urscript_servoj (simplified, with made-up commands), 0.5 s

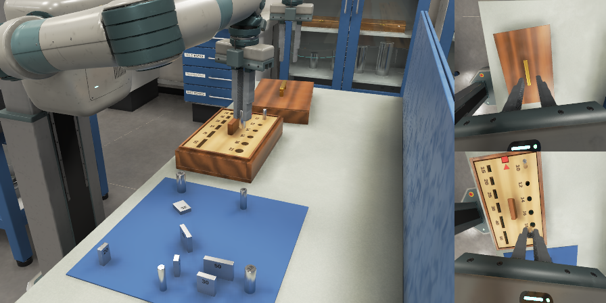R joints 103 22 -90 110 -77 91 15, 518 -37 130, 0 0 -100, 96 -29 0, 15. L joints 112 65 -97 109 -77 99 -39, 531 403 164, 0 0 -100, 99 11 0, 32. Torso joints 637. Base. Camera 788 -891 484, -30 84 -45, 94 34 0
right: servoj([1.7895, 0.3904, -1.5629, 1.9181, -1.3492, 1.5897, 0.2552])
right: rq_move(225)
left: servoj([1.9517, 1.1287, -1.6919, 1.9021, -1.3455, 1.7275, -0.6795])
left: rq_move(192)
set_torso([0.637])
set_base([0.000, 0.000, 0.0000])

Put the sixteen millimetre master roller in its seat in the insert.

right: servoj([1.7361, 0.2983, -1.5895, 1.8561, -1.4156, 1.5497, 0.2678])
right: rq_move(255)
left: servoj([1.9522, 1.1285, -1.6914, 1.9035, -1.3446, 1.7273, -0.6778])
set_base([0.000, 0.000, 0.0002])
